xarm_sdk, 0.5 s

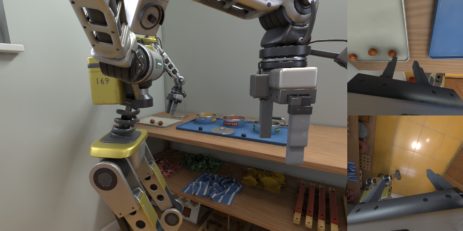R 376 -413 212, 0 0 -100, 0 -100 0, 110. L 82 508 90, -30 -17 -94, 63 -78 -6, 42. Base. Camera 239 -756 332, -10 97 -20, 99 10 -4
right.set_servo_cartesian([376.1, -413.3, 211.9, -180.0, 0.0, 0.0])
right.set_gripper_position(850)
left.set_servo_cartesian([82.2, 507.9, 89.8, -176.3, 20.0, 40.3])
left.set_gripper_position(328)
base.move(0.0, 0.0, 0.0)

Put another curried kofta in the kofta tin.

right.set_servo_cartesian([376.1, -413.2, 212.0, -180.0, 0.0, 0.0])
left.set_servo_cartesian([16.6, 518.6, 64.4, -180.0, 24.1, 29.3])
left.set_gripper_position(332)
base.move(0.1, 0.0, 0.0)
